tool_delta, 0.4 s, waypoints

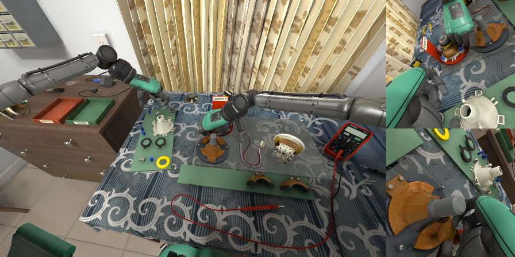R 55 451 379, 13 96 26, -99 10 12, 14, tips 18 27 108, 18 67 109, 6 45 63, -10 43 56, -22 42 51. L -168 353 447, 0 100 0, -99 0 -10, 24, tips 17 -20 107, 17 -74 108, 6 -43 74, -10 -40 66, -21 -39 59. Base. Head 18 36. Camera 473, -5 73 68, 100 6 0

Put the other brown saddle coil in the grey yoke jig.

R505500504500500500486t502526483i505473482m500500500r500500500l500500500 L500500500t500500500i500500500m500500499r500500500l500500499 B500500500
